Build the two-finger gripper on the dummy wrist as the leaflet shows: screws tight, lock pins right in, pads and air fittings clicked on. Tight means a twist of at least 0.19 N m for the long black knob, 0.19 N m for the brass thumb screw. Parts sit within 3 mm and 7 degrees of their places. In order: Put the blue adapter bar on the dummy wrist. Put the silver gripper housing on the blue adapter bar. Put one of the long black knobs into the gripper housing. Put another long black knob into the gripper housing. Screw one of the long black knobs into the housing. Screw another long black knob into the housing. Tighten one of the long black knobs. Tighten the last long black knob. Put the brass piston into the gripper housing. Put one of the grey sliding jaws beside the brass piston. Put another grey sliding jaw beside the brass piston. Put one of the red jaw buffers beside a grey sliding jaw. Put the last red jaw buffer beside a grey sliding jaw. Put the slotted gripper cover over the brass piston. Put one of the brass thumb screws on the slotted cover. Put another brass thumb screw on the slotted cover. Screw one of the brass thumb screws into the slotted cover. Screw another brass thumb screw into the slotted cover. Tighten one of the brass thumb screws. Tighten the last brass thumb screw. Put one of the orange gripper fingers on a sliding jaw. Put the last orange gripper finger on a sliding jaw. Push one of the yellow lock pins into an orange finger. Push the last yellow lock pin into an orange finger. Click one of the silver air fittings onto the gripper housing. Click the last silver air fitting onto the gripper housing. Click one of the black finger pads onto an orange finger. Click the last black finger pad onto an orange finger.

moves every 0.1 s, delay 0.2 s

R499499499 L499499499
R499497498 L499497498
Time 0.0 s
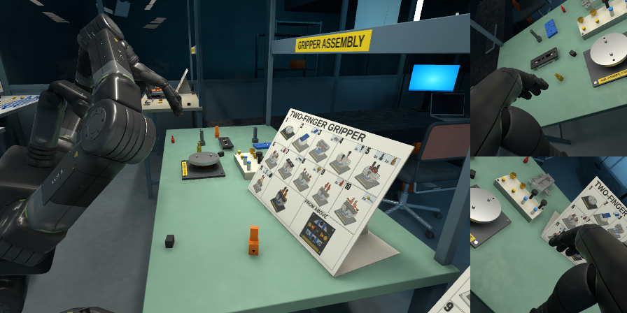C522 R447543435500600500589500545096t515488623i521606624m504606625r487607622l472604602e451537363 L404541508500600500411500455096t515512623i521394624m504394625r487393622l472396602e341548533

R498493498e499495499 L498493498e499495499
R497488497501500499500e498490498 L497487497501500499500e498490499
R496483497e497485498 L496482497e497485499
R497480497e497483499 L497480497e498482499
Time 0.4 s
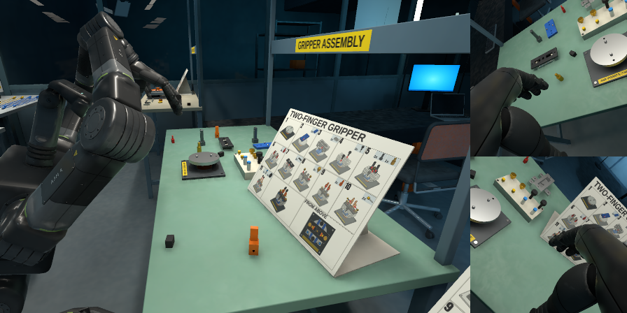C522 R446542435500600500589500545096t515488623i521606624m504606625r487607622l472604602e451536363 L404540508500600500411500455096t515512623i521394624m504394625r487393622l472396602e341548533

R498477498e496480500 L498477498e499479498
R499473499e495478501 L500473499e501477497
R499470499e494477503 L499469499e502475496
R499473499e495478502 L499472498e501477497
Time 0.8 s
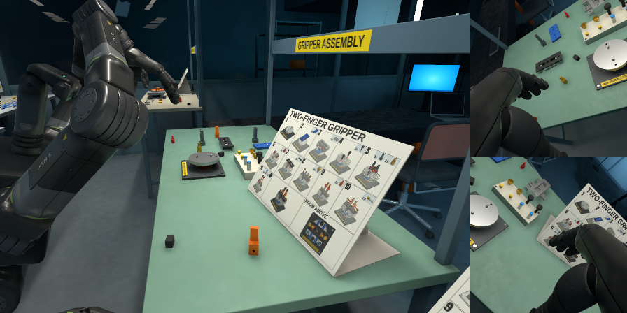C522 R445533434501600500589499545096t515488623i521606624m504606625r487607622l472604602e449529362 L403531508501600501411501455096t515512623i521394624m504394625r487393622l472396602e339540532

R500476498500500499500e496479500 L499476498e499478498
R500476498e496479499 L500477499e498478498
R500475499e495478499 L500475499500500499500e498477497
R500476499e495478499 L500475498e498477497
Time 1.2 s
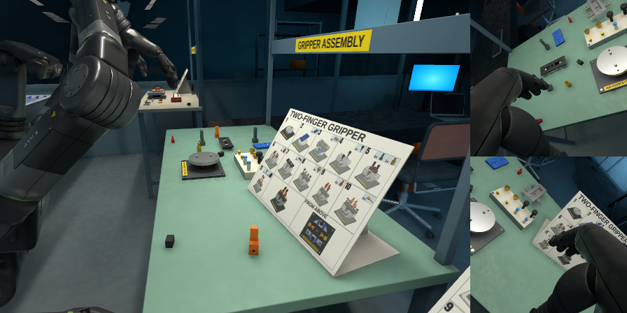C522 R445521434501600500589499545096t515488623i521606624m504606625r487607622l472604602e446518363 L402520508501600500411501455096t515512623i521394624m504394625r487393622l472396602e339528531

R500476499e495479499 L500476498e498478497
R500477499e496479499 L500476499e498477497
R500476498e496479500 L500476499e498477497
R500476498e496479500 L500475499e499477497
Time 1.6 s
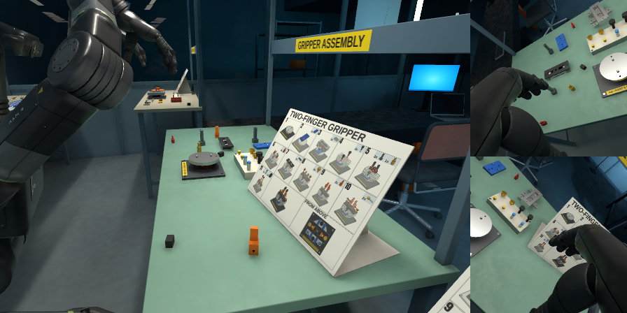C522 R445513435501600500589499545096t515488623i521606624m504606625r487607622l472604602e444512362 L403511508502600500411501455096t515512623i521394624m504394625r487393622l472396602e339522530

R500476499e495479500 L500476498e499477497
R500478499e496480500 L500478499e499479497
R500479499e496481500 L500479499e499480497
R500479499e496481500 L500479499e500480497
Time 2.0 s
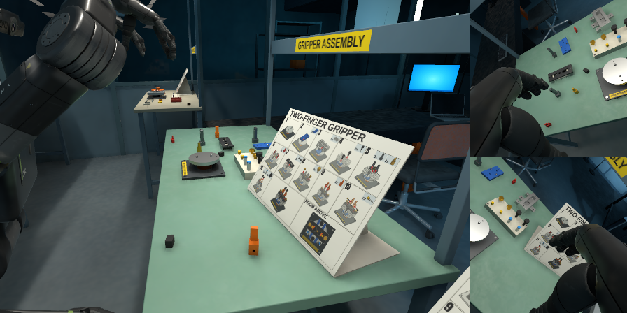C522 R445503435501600500589499545096t515488623i521606624m504606625r487607622l472604602e442501362 L403501508501600500411501455096t515512623i521394624m504394625r487393622l472396602e338511528

R500479499e497481501 L500478498e501480497
R500478499e497481500 L500478498e500479498
R500478498500500501500e497480501 L500478499500500501500e500479497
R500478498e497480501 L500478499e501479497
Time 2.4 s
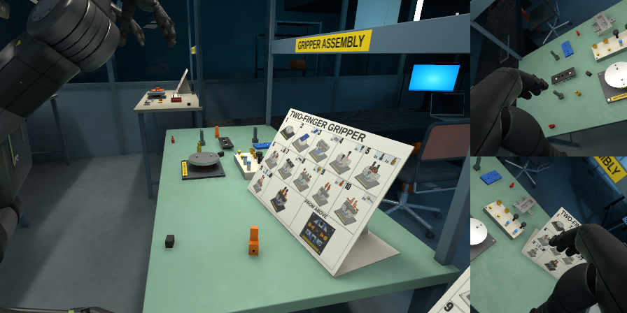C522 R446495435501600500589499545096t515488623i521606624m504606625r487607622l472604602e441494363 L403493508501600500411501455096t515512623i521394624m504394625r487393622l472396602e338503527

R500478498e498481502 L500477499e502480498
R500476499e498480502 L501476499e502479498
R501476499e498479502 L501476499e501478498
R501477499e498480502 L500477499e500478498
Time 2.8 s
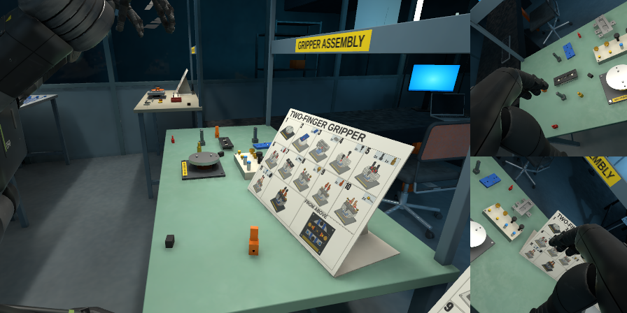C522 R446488435500600500589500545096t515488623i521606624m504606625r487607622l472604602e440488363 L403486508501600500411500455096t515512623i521394624m504394625r487393622l472396602e338497526

R500478499e498481502 L500477499e500479498
R500479499e499481502 L500478499e500480499
R500478499e499480501 L500478498e501479499
R500478499e499479501 L500478498e500478499
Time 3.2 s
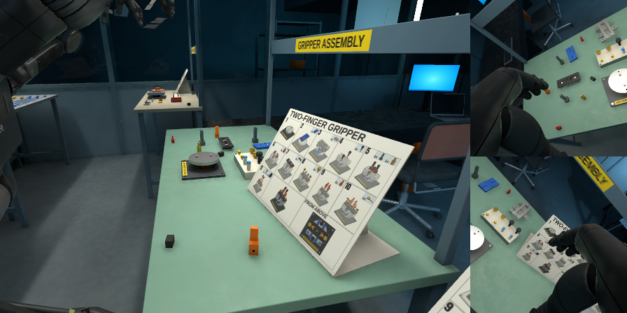C522 R446479435500600500589500545096t515488623i521606624m504606625r487607622l472604602e439480364 L404477508501600500411500455096t515512623i521394624m504394625r487393622l472396602e339488526

R500478499e499478500 L501478498e500478499
R500482498e501480499 L500481499e499480501
R500486498e501484498 L500485499e499484501
R500490498e501490499 L500490499500500500500e499490501
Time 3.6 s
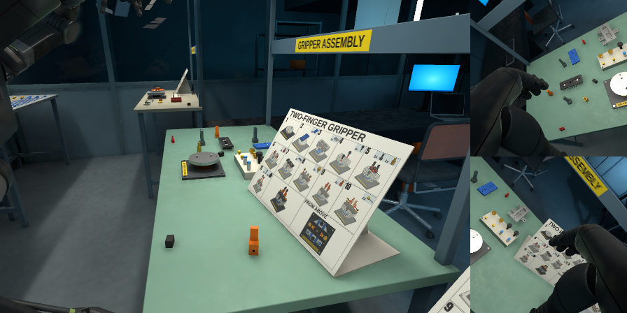C522 R446471435500600500589500545096t515488623i521606624m504606625r487607622l472604602e439472364 L404469508500600500411500455096t515512623i521394624m504394625r487393622l472396602e339480525

hold
L499497498
hold
hold
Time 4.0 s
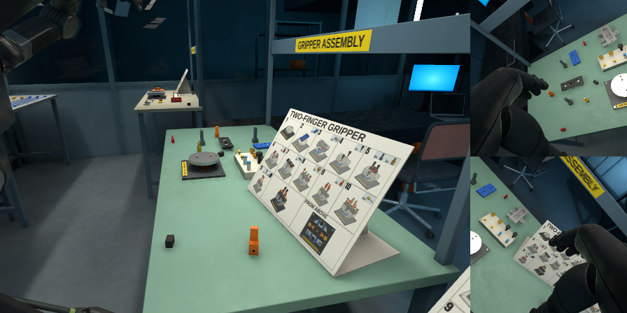C522 R447468435500600500589500545096t515488623i521606624m504606625r487607622l472604602e439468363 L404466509500600500411500455096t515512623i521394624m504394625r487393622l472396602e338475526

hold
hold
B501500500
B506501498
R500499499 B513503495
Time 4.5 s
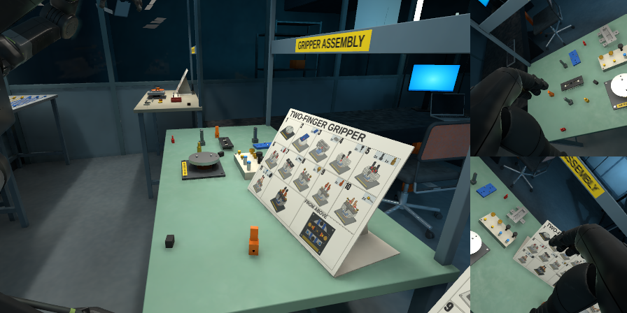C522 R447468435500600500589500545096t515488623i521606624m504606625r487607622l472604602e439468363 L404466508500600500411500455096t515512623i521394624m504394625r487393622l472396602e338476526

B522506491
B530508489
R505501503499500501500 B537509486
B543510484
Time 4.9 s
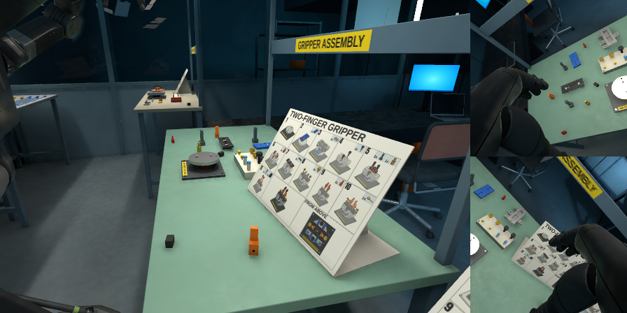C522 R451467437501600501590499544096t515488623i521606624m504606625r487607622l472604602e445468367 L410465510501600500410501456096t515512623i521394624m504394625r487393622l472396602e348475531

B550511481
B554512480
B558513478
B561514477
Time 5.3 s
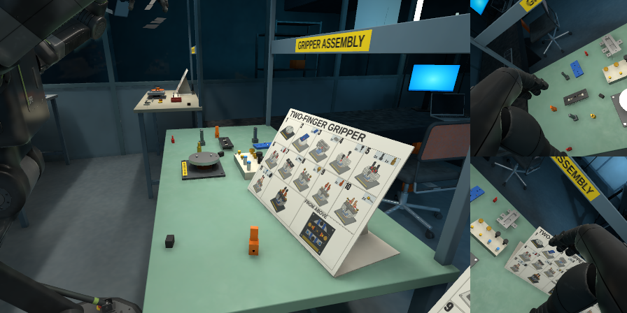C522 R466468444500600500592500540096t515488623i521606624m504606625r487607622l472604602e454468373 L427466519501600500408500460096t515512623i521394624m504394625r487393622l472396602e363476540

B563515476
B564515476
B564514476
B562514477
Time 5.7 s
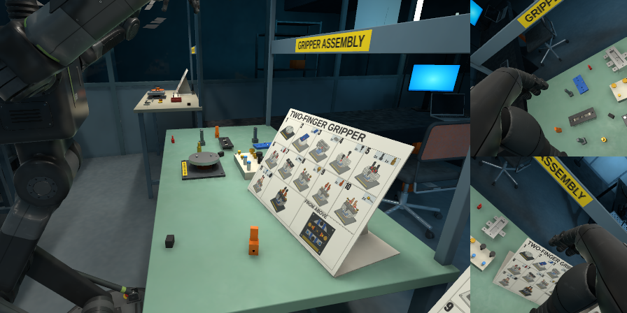C522 R491468453500600500594500533096t515488623i521606624m504606625r487607622l472604602e477468384 L459466531500600500406500467096t515512623i521394624m504394625r487393622l472396602e400475558

B559513478
B555513479
B550512481
B545511483
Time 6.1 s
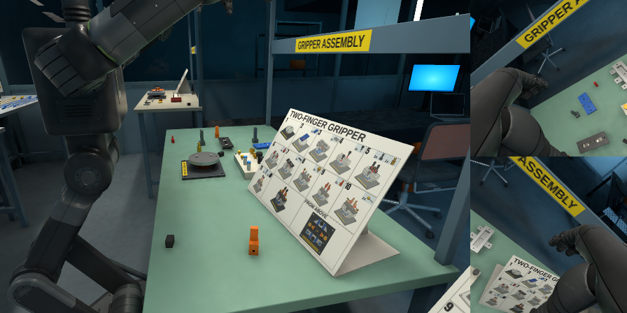C522 R513468459500600500596500527096t515488623i521606624m504606625r487607622l472604602e491468389 L485466538500600500404500473096t515512623i521394624m504394625r487393622l472396602e423475568

B539509486
B532507488
B524506491
B516504493
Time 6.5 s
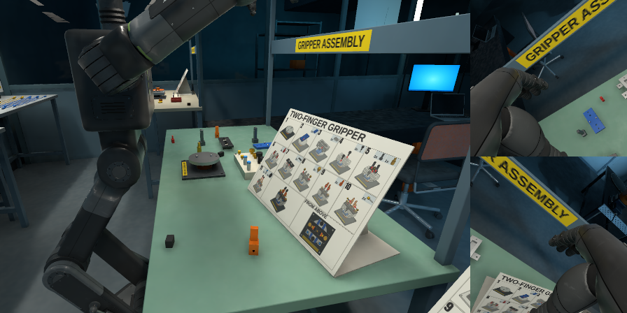C522 R532468463500600500598500522096t515488623i521606624m504606625r487607622l472604602e508468395 L508466544500600500402500478096t515512623i521394624m504394625r487393622l472396602e450475577

B508502497
hold
hold
hold
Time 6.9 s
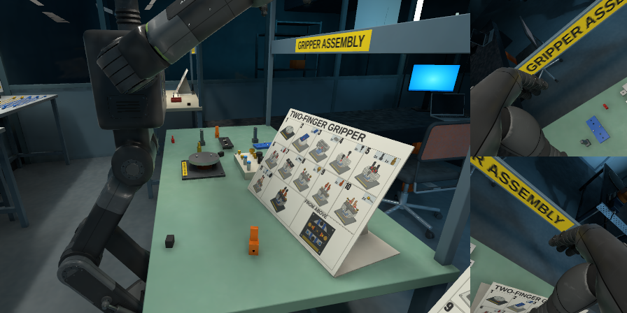C522 R537468464500600500598500520096t515488623i521606624m504606625r487607622l472604602e511467396 L515466545500600500402500480096t515512623i521394624m504394625r487393622l472396602e455475579

hold
hold
hold
hold
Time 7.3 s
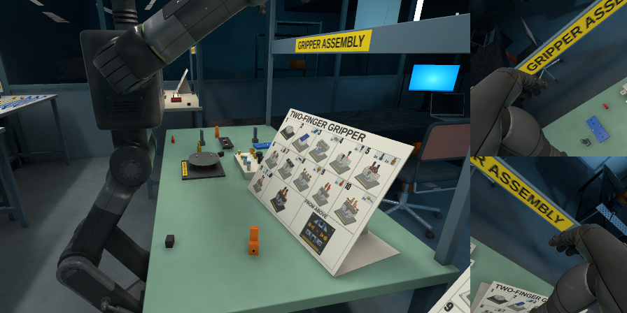C522 R536468463500600500598500521096t515488623i521606624m504606625r487607622l472604602e511468396 L514466545501600500402501479096t515512623i521394624m504394625r487393622l472396602e455475579

hold
R497498498
hold
hold
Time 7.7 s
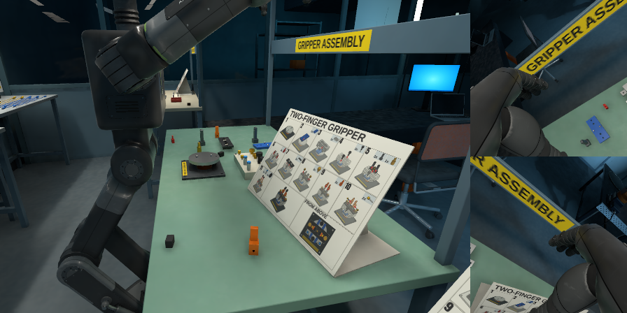C522 R537468464500600500598500521096t515488623i521606624m504606625r487607622l472604602e511468396 L515466545500600500402500479096t515512623i521394624m504394625r487393622l472396602e456475579

hold
Li501500500r500513502l500503502
Li502500500m501500500r501546492l502524507
Lm502500500r502561468l506556494
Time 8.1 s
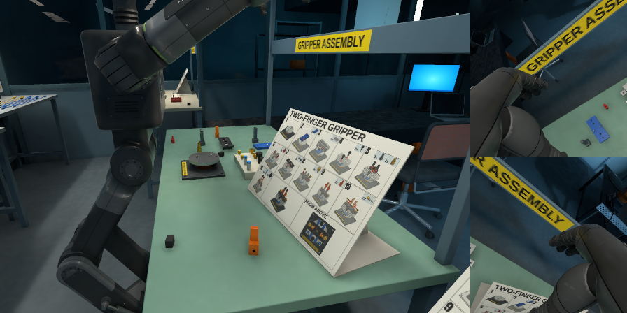C522 R537468464500600500598500521096t515488623i521606624m504606625r487607622l472604602e511468396 L515466545500600500402500479096t515512623i521394624m504394625r487393622l472396602e456475579

Li502500500r502550450l507561465
Lr501520456l504538454
Lr501504475l501510464
Ll500500488
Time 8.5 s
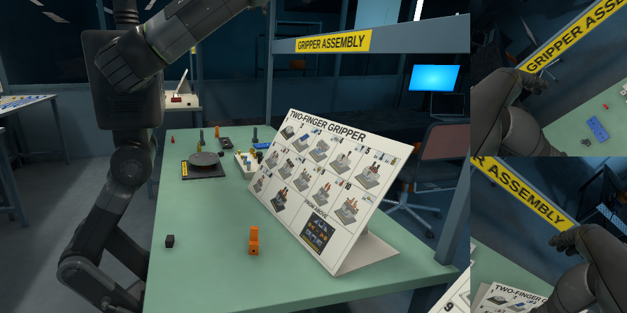C522 R537468464500600500598500521096t515488623i521606624m504606625r487607622l472604602e511468396 L515466545500600500402500479096t515512623i523395624m506394625r490459583l478459585e456475579

R499500498 Ll501500498
R502502491e499501491 L501506500500501500500r500500498l501500498
R506506481e497501479 L503517502500503500500t500499500i500503501m500501500l501499497e490508510
R512514469e493503463 L506531505500508500500t500494501i500510501m500507500r500500499e480514517
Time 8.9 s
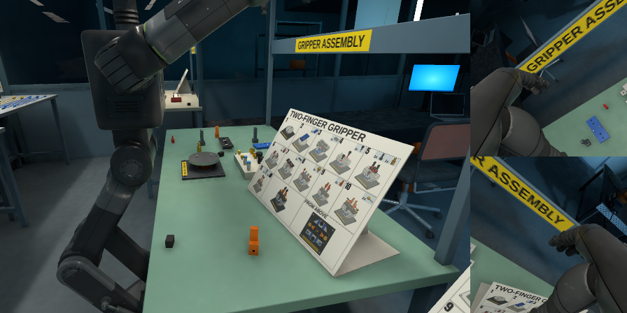C522 R537468464500600500598500521096t515488623i521606624m504606625r487607622l472604602e511468396 L515466545500600500402500479096t515512623i524395624m506394625r490460567l478462563e456475579

R516523460e489505451 L507542507500513500500t500489501i500514501m500512500e477522521
R518530454e485508445 L509552508500517500500t500486501i500512500m500512500e481532522
R519533453e486515448 L510556508500518500500t500494500i500503500m500505500e483536520
R519535453e489524453 L510557508500519500500t500495500i500502500m500505500e485538517
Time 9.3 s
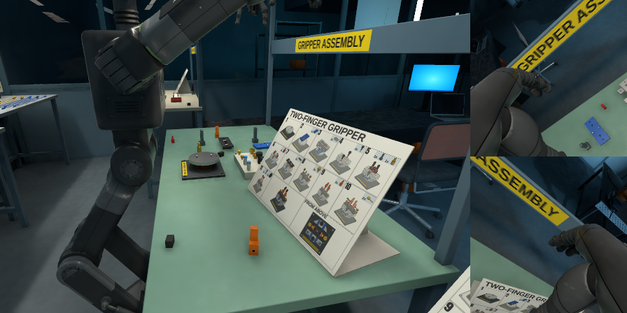C522 R542473454500600499598500521096t515488623i521606624m504606625r487607622l472604602e509469384 L517477548500600500401500489089t515506624i524405626m506400625r490460566l479461560e450481584

R520536453e491530458 L509557509500519500500t500494500i500503500
R519535453 L509556509499519500500t500498500i500499500m500501500
R519536453 L509557509499518500500i500500499m500501500
R519536453 L509557509500518499500t500501500i500499500
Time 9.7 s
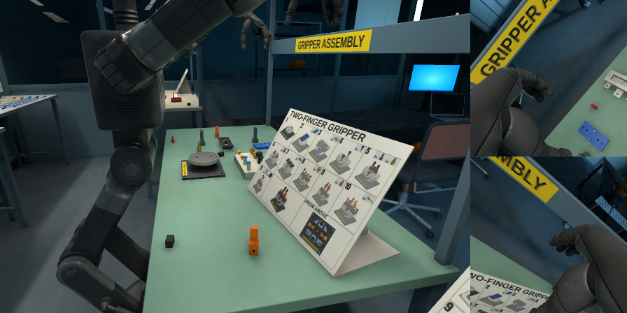C522 R550487436500600500598500521096t515488623i521606624m504606625r487607622l472604602e504477365 L521499551500600500401500515072t515497624i524410626m506409625r490460566l479461560e444495591

R520536453 L509557509500518499500i500501500
R519535454 L509556508500519500500
R519536454 L510558509500519500500
R519536454 L510557509500519500500
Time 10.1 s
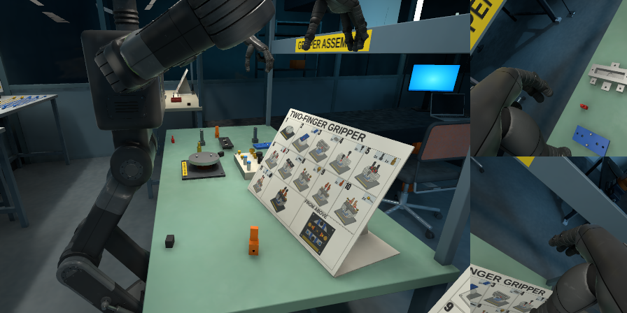C522 R558502418500600500598500521096t515488623i521606624m504606625r487607622l472604602e500489351 L525522555500600500408500539071t515496624i524410625m506409625r490460566l479461560e439505594

R520536453 L510557510500518499500
R519534455 L509557509500518499500e508517497
R517532458 L509558509500518500500e510515496
R515528463 L509558509500519500500
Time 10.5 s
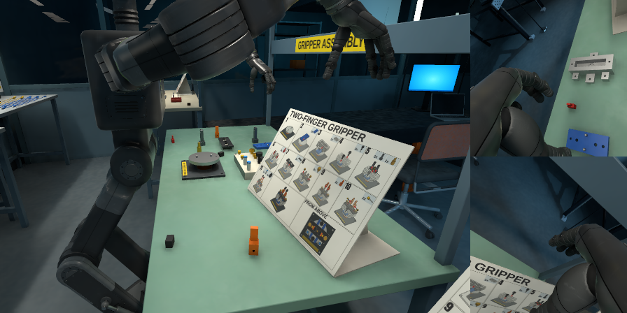C522 R566516400500600500598500521096t515488623i521606624m504606625r487607622l472604602e493499342 L530545559500600500421500561071t515496624i524410625m506409625r490460566l479461560e439514594

R512524470 L509558510500519500500
R507514481 L509557509500519499500
R502506492 L508557509500519499500
L507556508500518499500
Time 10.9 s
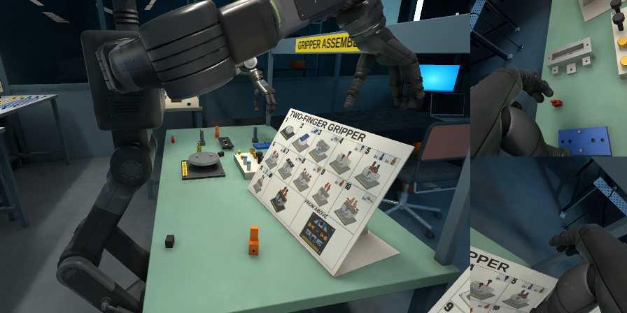C522 R573528385499600500598501521096t515488623i521606624m504606625r487607622l472604602e488504338 L533568562499600500438500579071t515496624i524410625m506409625r490460566l479461560e445521592

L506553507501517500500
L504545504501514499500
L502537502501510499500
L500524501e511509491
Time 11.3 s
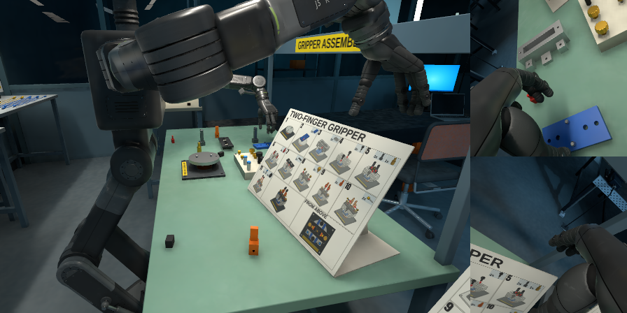C522 R574530383500600500598500521096t515488623i521606624m504606625r487607622l472604602e487505337 L537591565500600499459500591071t515496624i524410625m506409625r490460566l479461560e455531585

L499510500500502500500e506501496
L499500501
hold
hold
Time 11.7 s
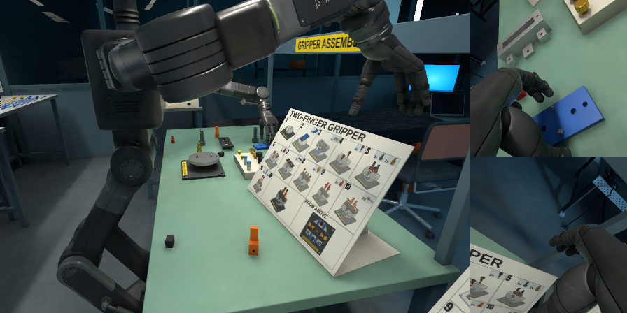C522 R574530383500600500598500521096t515488623i521606624m504606625r487607622l472604602e487505337 L538602566500600500468500595071t515496624i524410625m506409625r490460566l479461560e459535581

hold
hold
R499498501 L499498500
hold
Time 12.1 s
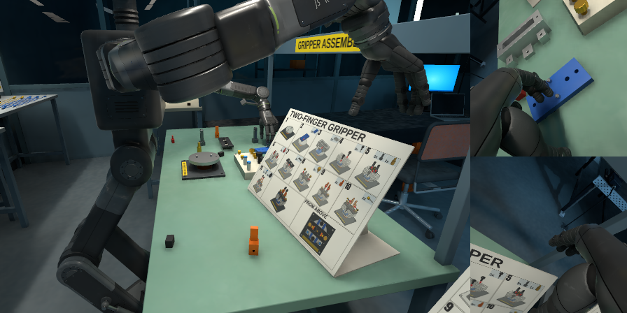C522 R574530383500600500598500521096t515488623i521606624m504606625r487607622l472604602e487505337 L538601566500600500468500595071t515496624i524410625m506409625r490460566l479461560e460535581

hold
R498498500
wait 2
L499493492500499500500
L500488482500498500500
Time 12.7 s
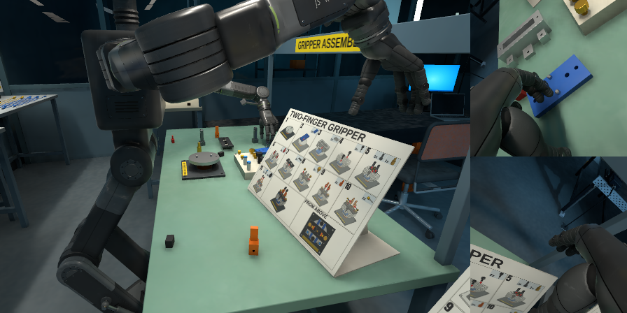C522 R574530383500600500598500521096t515488623i521606624m504606625r487607622l472604602e487505337 L538601566500600500468500595071t515496624i524410625m506409625r490460566l479461560e459535581

L502489470501496500500
L503496463501495500500
L502505465500495500500
L501510474
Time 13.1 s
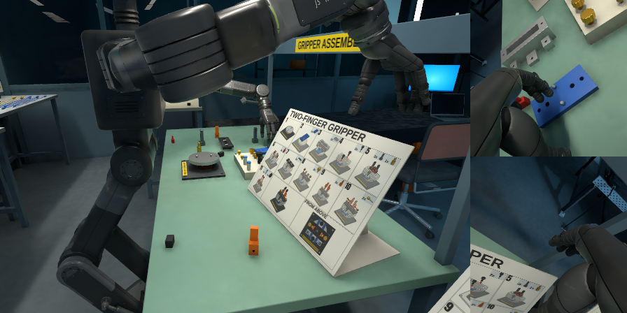C522 R574529383500600500598500521096t515488623i521606624m504606625r487607622l472604602e487505337 L538598560500600500466500594071t515496624i524410625m506409625r490460566l479461560e458534582

L500509487500498499500
hold
hold
L499499501499500500500
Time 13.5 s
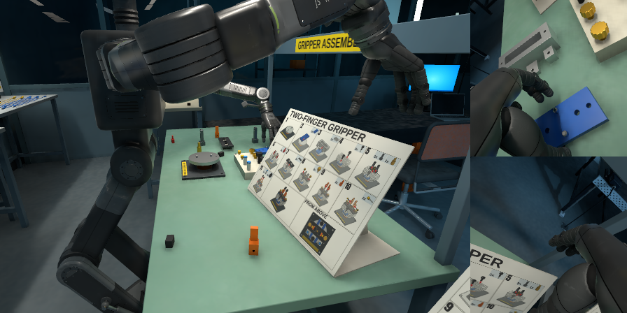C522 R574530383500600500598500521096t515488623i521606624m504606625r487607622l472604602e487505337 L539601549500600501461499592071t515496624i524410625m506409625r490460566l479461560e459536581

hold
L499499500
L499503500
L499512500
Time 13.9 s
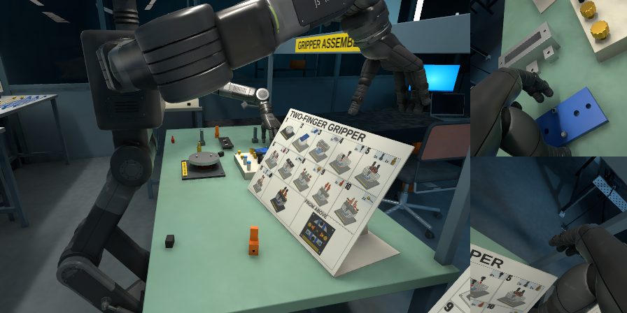C522 R574530383500600500598500521096t515488623i521606624m504606625r487607622l472604602e487505337 L539601549500600500461500592071t515496624i524410625m506409625r490460566l479461560e458536581

L499517500
L499515500
L499509500
hold
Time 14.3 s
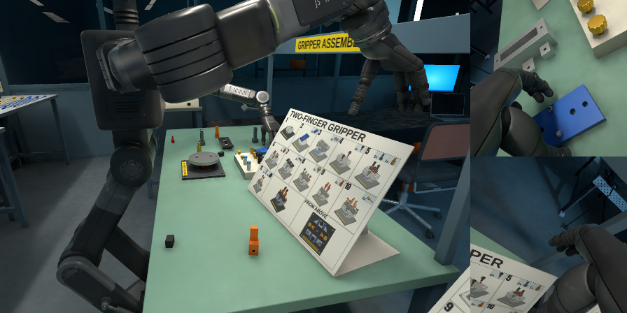C522 R574530383500600500598500521096t515488623i521606624m504606625r487607622l472604602e487505337 L539605549500600500461500592071t515496624i524410625m506409625r490460566l479461560e459538580

hold
hold
Lt500495500i500505500m500505500
hold
Lt500495500i500505500m500505500
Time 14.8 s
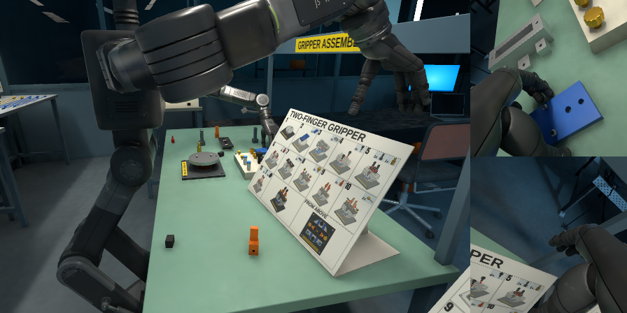C522 R574530383500600500598500521096t515488623i521606624m504606625r487607622l472604602e487505337 L539608549500600500461500592071t515496624i524410625m506409625r490460566l479461560e459539580

Lt500495500i500505500m500505500
Li500505500m500505500
Lt500496500i500505500m500505500
Lt500496500i499500500m501505500
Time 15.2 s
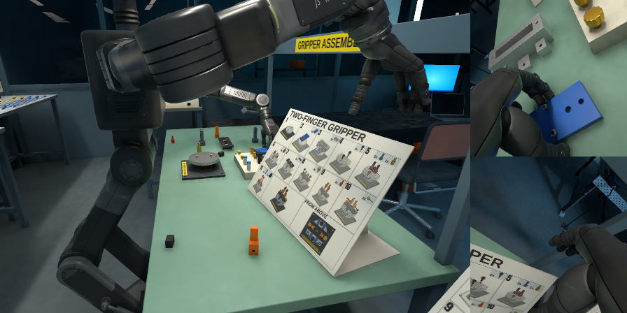C522 R574530383500600500598500521096t515488623i521606624m504606625r487607622l472604602e487505337 L539608549500600500461500592060t515491624i524416625m506415625r490460566l479461560e459539580

Lt500501500i500499500m501505500
Lt500496500i500503500m500502500
L499498500t500488499i500507500m500505499r500500498l500500498
Lt501479497i499510499m499508498r500500497l500500497
Lt501479497i499509499m500509498l501500497
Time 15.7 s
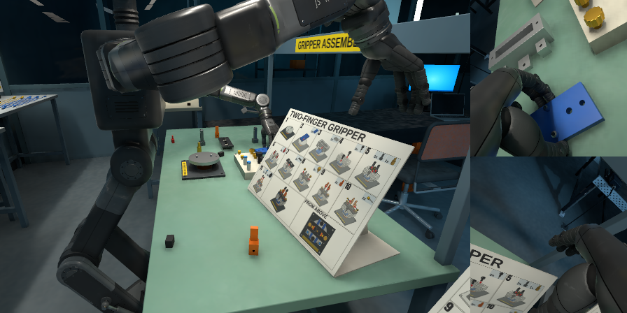C522 R574530383500600500598500521096t515488623i521606624m504606625r487607622l472604602e487505337 L539608549500600500461500592053t515488624i524420626m506420626r490460566l479461560e459539580

Lt502478496i499511498m500511497r500500497l501500497
L499497500r500500497
L499496500l500500498
L499494501r500500497l500500498
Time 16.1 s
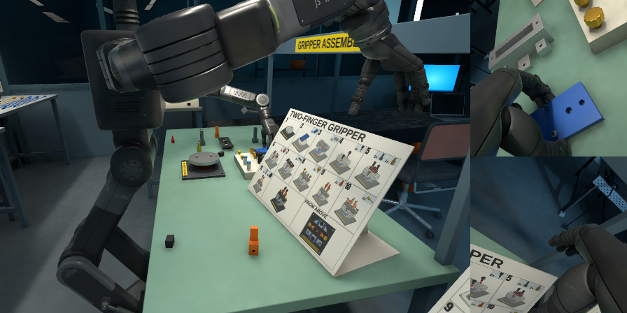C522 R574530383500600500598500521096t515488623i521606624m504606625r487607622l472604602e487505337 L539608549500600500461500592051t515486624i524421625m507420625r490460562l479461556e459539580

L500493500
L500491500r500499497l500499498e501493502
L499489500
L499485501
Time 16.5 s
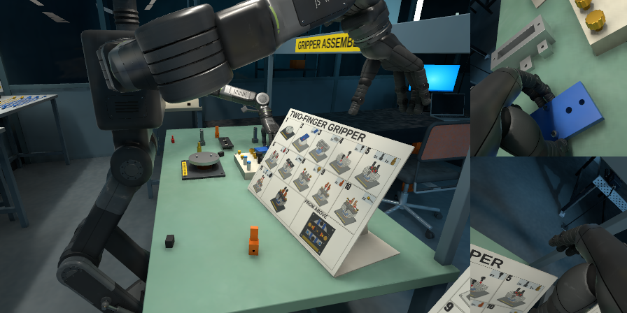C522 R574530383500600500598500521096t515488623i521606624m504606625r487607622l472604602e487505337 L539606549500600500461500592050t516486624i524421625m507421625r490460559l479461554e459539580

L499486500r500499498l500499499
L499490500
hold
Lr499499499l500499499
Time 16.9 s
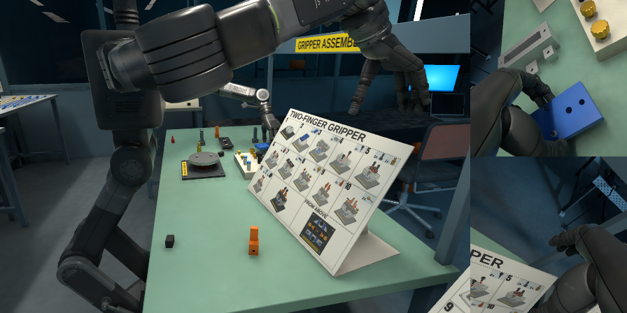C522 R574530383500600500598500521096t515488623i521606624m504606625r487607622l472604602e487505337 L539602549500600500461500592050t516486624i524421625m507421625r490459557l478459552e459536581

hold
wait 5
L497490499500504500500
L494481496500509500500
L489475492500519500500
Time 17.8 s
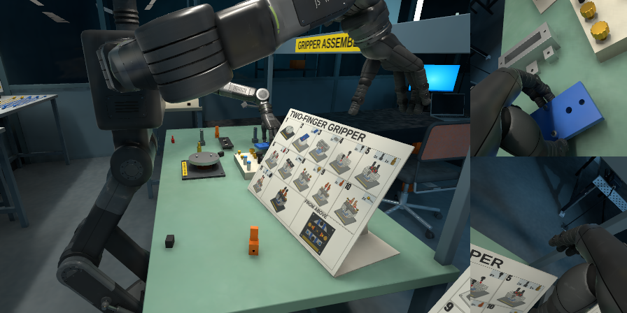C522 R574530383500600500598500521096t515488623i521606624m504606625r487607622l472604602e487505337 L539601549500600500461500592050t516486624i524421625m507421625r490458556l478458551e459536582

L483477489500528500500
L478480485500534500500
L476484483500536500500e511493495
L474487480500537500500e512494494
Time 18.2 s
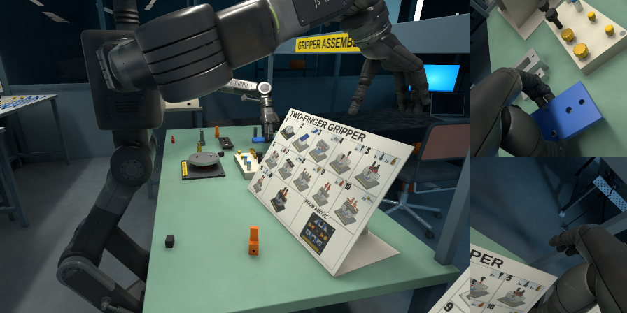C522 R574530383500600500598500521096t515488623i521606624m504606625r487607622l472604602e487505337 L535593546500600500488500599050t516486624i524421625m507421625r490458556l478458551e460533582

L472490480500537501500e512496493
L472492480500536501500e511498492
L472494480500536501500e511498492
L472496480500537500500e511499492
